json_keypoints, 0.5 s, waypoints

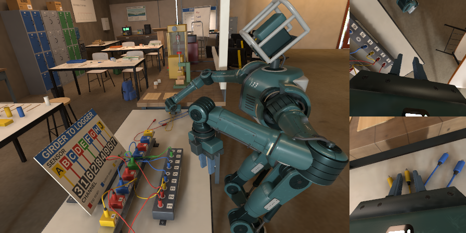R 545 -502 16, -4 -77 -63, -100 5 1, 28. L 322 406 225, -8 -6 -100, -64 77 0, 29. Base. Camera 333 968 672, 14 -90 -42, -99 -12 -6
{"right": {"points": [549.8, -409.3, 91.7, 568.9, -503.0, 15.2, 520.5, -500.8, 15.8]}, "left": {"points": [330.8, 413.3, 344.4, 306.2, 424.8, 225.0, 337.3, 387.4, 224.9]}, "base": [0.0, 0.0, 0.000]}

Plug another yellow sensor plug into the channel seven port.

{"right": {"points": [549.6, -409.5, 90.6, 554.6, -502.6, 14.3, 534.2, -501.7, 14.5]}, "left": {"points": [331.2, 412.9, 344.6, 306.6, 424.4, 225.2, 337.7, 387.0, 225.1]}}
